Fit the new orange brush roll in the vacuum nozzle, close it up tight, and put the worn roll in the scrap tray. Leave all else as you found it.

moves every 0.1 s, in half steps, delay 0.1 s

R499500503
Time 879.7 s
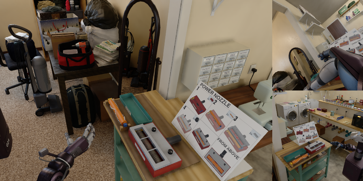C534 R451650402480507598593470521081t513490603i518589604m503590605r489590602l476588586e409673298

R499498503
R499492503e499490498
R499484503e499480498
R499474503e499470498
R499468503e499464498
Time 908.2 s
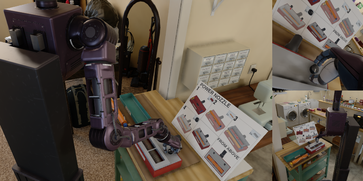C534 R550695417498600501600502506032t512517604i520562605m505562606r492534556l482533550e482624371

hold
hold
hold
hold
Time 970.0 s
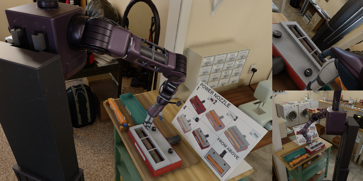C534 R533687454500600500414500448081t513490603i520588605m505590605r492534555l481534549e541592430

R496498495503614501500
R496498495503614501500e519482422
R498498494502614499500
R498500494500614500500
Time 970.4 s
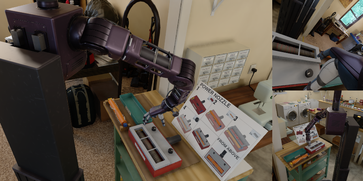C534 R533686453500600500403500523081t513490603i520588605m505590605r492534556l482533550e545590416

R497500497500614500500
R497500497502612499500
R495498498502604499500
R494500496500598500500
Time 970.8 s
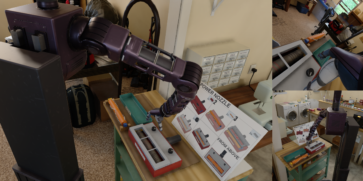C534 R533686453500600500445500584081t513490603i520588605m505590605r492534556l482533550e546586402

R494500491500594500500
R496500489499590498500
R492502475499594498500e456536427
R483502457499602498500e450538434
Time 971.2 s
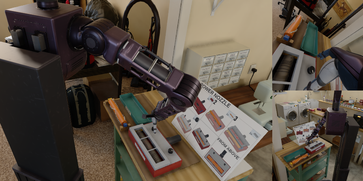C534 R532686451499600499506501600081t513490603i520588605m505590605r492534556l482533550e541590388

R474502433501610497500e443538432
R467504410501614497500e433538429
R466504408501604497500e435536438
R468504420499586498500
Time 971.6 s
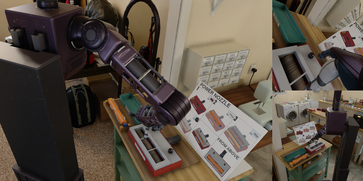C534 R528687437499600500571501570081t513490603i520588605m505590605r492534556l482533550e531597375

R479502446499558498500
R488502475499528498500
hold
hold
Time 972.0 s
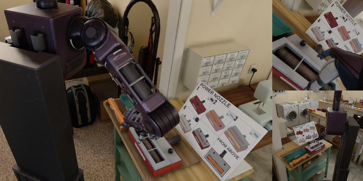C534 R524687428500600501591500542081t513490603i520588605m505590605r492534556l482533550e522601368

hold
R496520501
R497540503
R499544503
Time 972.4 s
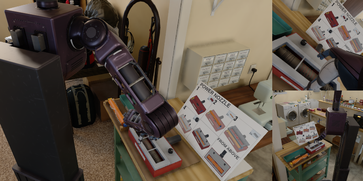C534 R524690428500600500591500542081t513490603i520588605m505590605r492534556l482533550e521602368

R499534503
R498518501
hold
hold
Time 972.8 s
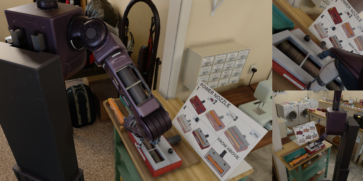C534 R524696428500600500591500542081t513490603i520588605m505590605r492534556l482533550e518607369

hold
hold
R501500502
R503500501
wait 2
R498500501
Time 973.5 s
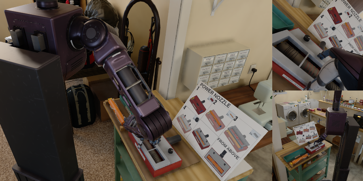C534 R525696428500600500591500542081t513490603i520588605m505590605r492534556l482533550e518607369

hold
Rt500509501i500495501m500494500
Ri500495501m500488500
Rt500508501i500496500
Rt500512503i500497501m500498501l500500499
Rt501536500i499486502m500490500r500500498l500500498
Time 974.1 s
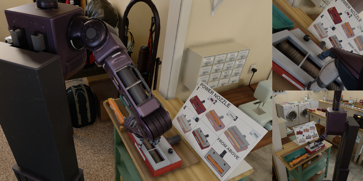C534 R525696428500600500591500542076t513494604i520584606m505582605r492534556l482533550e518607369

Rt503557491i499475502m500478498
Rt504560487i498470502m499473497r500500497l501500498
R501498502501500497500t504558485i498468500m499471495l501500498
R501498502503500492500r500500498
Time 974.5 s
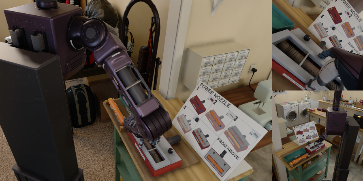C534 R524696428500600500591500542073t513498605i520584606m505583606r492534554l482533548e518607369

R501498502503500492500r500500498l500500498
R499496503503500492500i499470501m500472496r500500498l500500498
R499496503503500492500
R498496501503500492500r499500498l500500498
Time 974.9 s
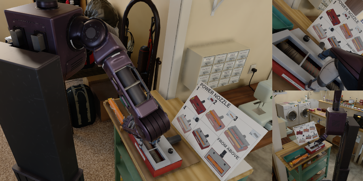C534 R524695428504600502591496542072t513498605i519583606m505582606r492534551l483533546e516608368

R498498501503500492500
R496498501502500493500r500500498l500501499
R496498501502500495500
R496498501502500495500
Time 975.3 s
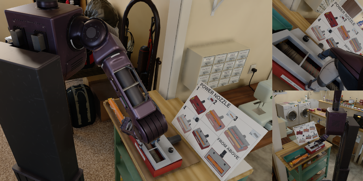C534 R524695428508600504590491542072t512498605i520583606m506582606r492534549l482533544e514608367

R498496501504500494500r500501499l500501499
R498496501503500492500
hold
hold
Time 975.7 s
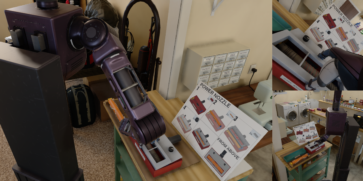C534 R524694427512599506590487542072t512499605i520584606m506583606r492534548l482534543e513609367

Rt505557486i498469501m499471496r499501499l500501500
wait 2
R499496503497500503500e515492505
R501492504497500508500
R511490506495500510500
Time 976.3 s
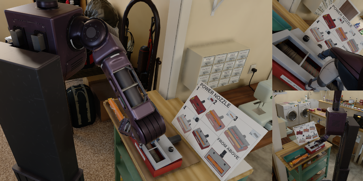C534 R524694427511599505590488542072t513499605i520584606m506583606r491535547l482535543e513609367

R522490513495500510500
R541492522495500509500
R555494530497500508500
R564496533497500508500
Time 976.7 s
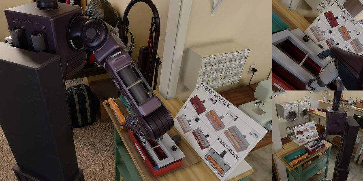C534 R530693430505600502591495542072t513499605i520584606m506583606r491535547l482535543e519606369

R567498534495500509500
R566502532495502509500
R563502529495502510500
R546504523495500510500
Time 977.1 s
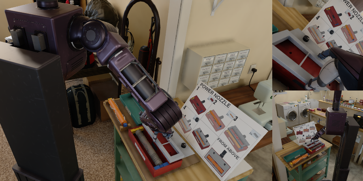C534 R543694436498600499591502541072t513499605i520584606m506583606r491535547l482535543e526604376

R527506515495500509500
R511504506498500505500
R503500503
hold
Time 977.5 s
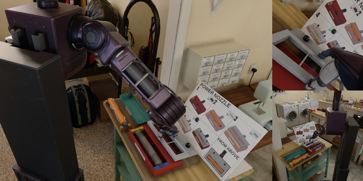C534 R548695439492600497591508541072t513499605i520584606m506583606r491535547l482535543e529603380

hold
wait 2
R496498500
hold
hold
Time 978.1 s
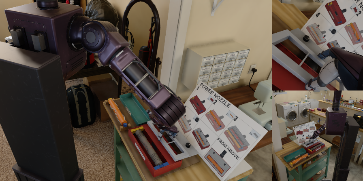C534 R548695439492600497591508541072t513499605i520584606m506583606r491535547l482535543e529603380

hold
R498500501t504544494i499476502m499477498
Rt501515501i500492502m500492500
Rt500499500i500501500m500501500
Rt500497500i500503499m500503500
Rt500497500m500504501
R498496501t500498500m500503500
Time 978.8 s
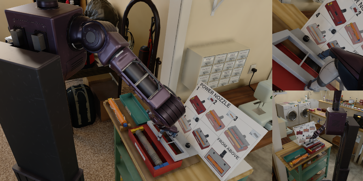C534 R548695438493600497591508541079t513495604i520587605m506586606r491535547l482535543e529603380

R496480501
R490462497499500498500
R466462485502500493500e506474478
R437476471506500487500t500498499m500501500r500500502l500498502e486492465
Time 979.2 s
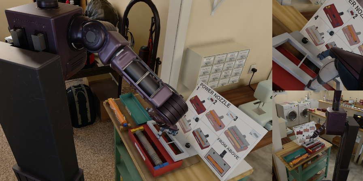C534 R547690438493600497591507541081t513493604i520585606m506588606r491535547l482535543e530601379

R412490462510500481500t500497499i500503499r500499503l500499502e461512455
R402496459511500479500r501498504l501498504
R413500464509500479500i500504499r500499504l500500503
R431502471507500484500t500499500r500500503l500500502
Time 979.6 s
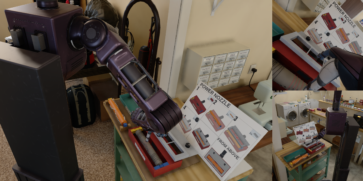C534 R531688431506600503591494542081t513491604i520587605m506589606r492534551l482533546e525602371

R459502484t500499500r500500503l500500501
R485502495501498497500l500500501
Rr500500502
Rm500501499l500500501
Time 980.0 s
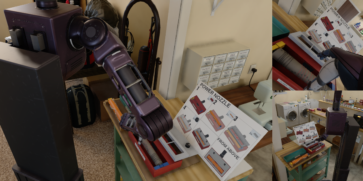C534 R525688428511599505590488542081t513490603i520589604m506589606r492534554l481534548e518605367

Rr500500501l501500501
hold
Rt500505501i500493501m500494500l501499502
R499504503t500511501i500486501m500487500l500499501
R499510503t500512501i500486501m500487501
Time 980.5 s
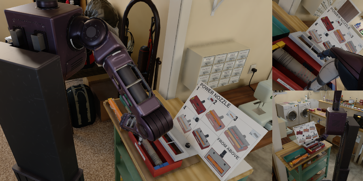C534 R525688428511599505590488542081t513491604i520587605m506588605r492534555l482533549e518605367

R499516503t500512500i500489500m500488500
R499516503t500511500i500489500m500488500
R498516501t500512500i500491500m500489500
R496516501t501514499m500493499r500500499
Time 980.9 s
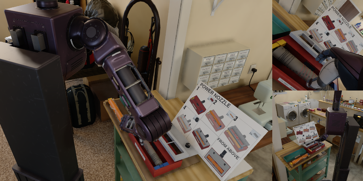C534 R525691428511599505590488542053t513506605i520571606m506572605r492534555l482533550e517606367

R498516501t500503500m500497500r500500501
R499514503t500510499i500493499m499493499r500500499
R499510503t499498500i500499499m500499500r500500501
R499510503i500501500
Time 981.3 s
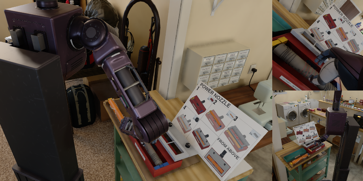C534 R525694428511599505590488542036t513516604i520564605m505564605r492534555l482533550e515608368

R498518501
R498526501
R498530501
R499530503
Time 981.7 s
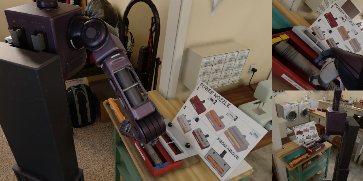C534 R525697428511599505590488542037t512514604i520565605m506564605r492534556l482533550e513610369

R499520503
Rm500502501
Rt501498501
Rt501497501m500503502
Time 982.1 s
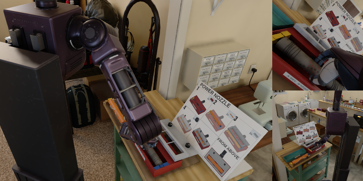C534 R525700428511599505590487542035t512516604i520565605m505563604r492534556l482533550e512612370

Rt501497501
Rt501505500i500495500m500497501
Rt501506500m500496500
Ri500495500m500495500
Rt500501500i500495500
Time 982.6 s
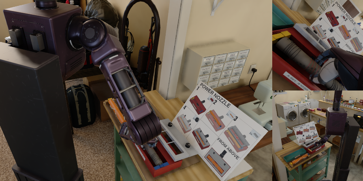C534 R525700428512599506590487542032t512518605i520561605m505563605r492534556l482533550e512612370

Ri500499500
Rt501511498i500494499m500498499r500500499
Rt503531489i498486496m499490496r500500498l500501498
Rt506545477i497478492m499482492r500500497l501500498
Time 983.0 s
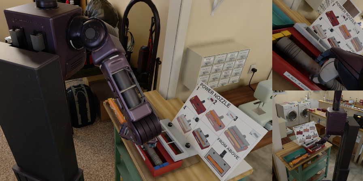C534 R525701428512599505590487542028t512519605i520560606m505559605r492534555l482533550e511612370

R501500502i497477492m499481492l501501498
R501488502t506541479i498478492r500500498l501501498e513492499
R501474502500502500500t505537482i499479493m500483493r500500498e517484495
R499460503502502495500t504532486i499483495m500486495r500500498l500500498
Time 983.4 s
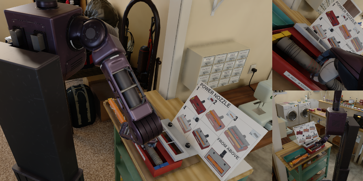C534 R524700428511599505590488542026t512521605i519559605m505559605r492534553l482534547e512612370

R498442505506500487500t503526490i499487496m500489496r500500498l500500498
R495420509509500479500t502520494i499490498m499492498r500500498
R488416530513500473500t502516496i499492498m500494498r500500498l500500498e473498474
R480438564514500471500t502514496i499492498m500494498r500500498e430540491
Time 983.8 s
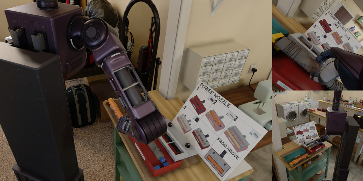C534 R524687429520597509588477541027t512520604i520560606m505560605r492534550l482534545e514608366

R473466595514500469500m500494498r500501498l500501498e394574516
R471484611512500471500t502519495i499490498m499492498e386584543
R472494614511500474500t503527491i499486496m499488496e394578563
R475500615509500479500t505538483i498479493m499483493r499501499e413568579
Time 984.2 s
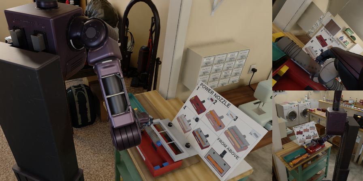C534 R520680447539590518582457538027t512520604i520560606m505560605r492534548l482535543e497619368

R473502616507500484500t505539481m500482492
R475504615t505538482
R475508615501498502500t504536484m499483494r500501499
R476510615497498510500t504532487i498482495m499485495e494526604
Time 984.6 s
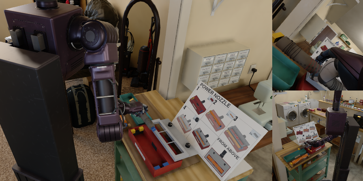C534 R516681469547586521578449536026t512521604i520559605m506560605r491535547l482535543e483631385

R476512615493500516500t503528490i498485496m499487496e498518608
R478514614491500521500t503523493i498487497m500490497
R476518615490500523500t502519494i498490497m499492497
R479520609489500526500t502515496i499492498m499494498
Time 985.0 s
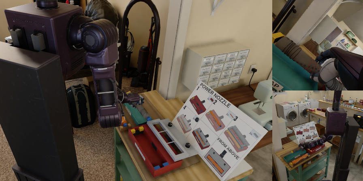C534 R511684491537591517583459538027t512520605i520559606m506560605r491536547l482535543e481635407

R482528591491500521500t502513497
R487538559495498515500t502517496i499490498m500493498
R492536524t503525492i498487496m500489496
R498518505499500503500t503530489i498484495m500487495
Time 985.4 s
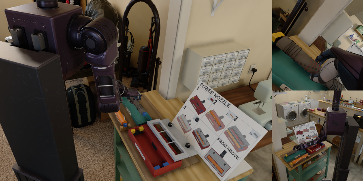C534 R508691507526596512587472540028t512519605i520560605m505560605r491536547l482535543e479633427

hold
R497498499
hold
R497502499
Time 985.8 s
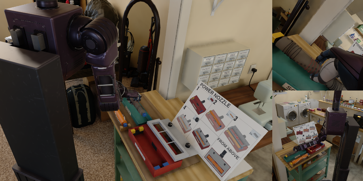C534 R508692507525596511587473540027t512520605i520559605m506559605r491536547l482535543e479633429

R497518499t503528490i498486496m499488496
R499536498t503526491m499489496
R499544498t503525492i499487497
R499540498t503524492m500490497
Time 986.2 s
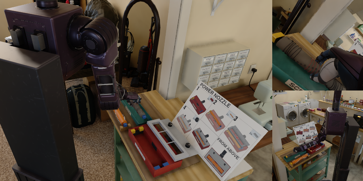C534 R508697507525596511587473540027t512520605i519559605m505559605r491536547l482535543e479632430

R497534499
R498528501t503523493i498488497
R498518501t502522494m499491497
Rt502520494i498489497
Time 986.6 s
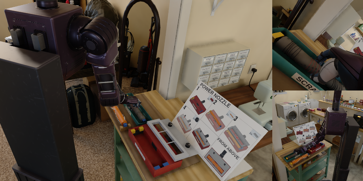C534 R508704507525596511587472540027t512520605i520559606m506560605r491536547l482535543e478631435

Ri499489497
Rt502519494m500492497
Rt503521494i499488497m500491497
Rt503524492i499487496m500489496
R497500499t502520494i499489497m500491497
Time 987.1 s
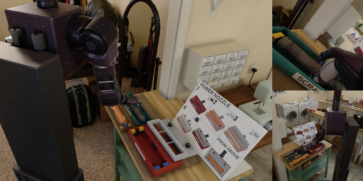C534 R508704507525596511588473540027t512520605i520560606m505560605r491536547l482535543e478631436

Rt500507498i500496499m500497499
R496500500t500499500i500501500m500501500
Rt500497500i500503500m500503500
R496496500t500495500i499505500m500505500
R496474500504500494500t501491500i499508500m500508500r500500503l500500502
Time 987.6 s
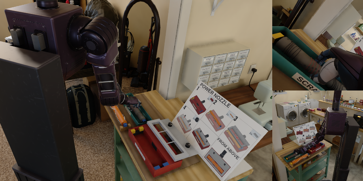C534 R508704507525596511588473540031t512518605i520561605m505562605r491536547l482535543e478631436

R495452498506500487500t501490500i500505500m500505500r500499503l500499502
R489436494507500484500i500502500m500501500r500498506l501498505
R479436491505500485500t500498500r500499503l500499503
R452454482502500495500t500502500i500499500
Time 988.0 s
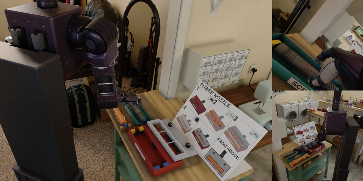C534 R507697507530594514586467539046t513510605i520568605m505568605r492535550l482534545e478632430

R424478472497500508500r500500502l500500501e476508462
R406496464493500516500l500500501e478506466
R406504464492500518500e484504476
R419506470491500516500r500500502l500500501e489504483
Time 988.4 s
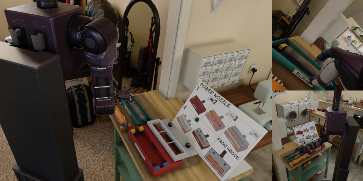C534 R495691502528595513586469540043t513511605i520567606m505567605r492534553l482533548e473634423

R437504477493500514500l500500501e489502489
R464502486
R485502495l501500501
hold
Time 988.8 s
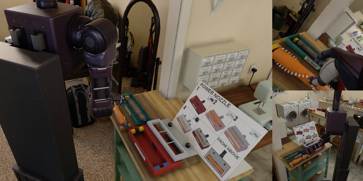C534 R482692496519598509589479541043t513511605i520567606m505567605r492534555l481533549e471634420

hold
hold
hold
R501514502497500508500t500499500i500502500m500502500
R504528500493500516500
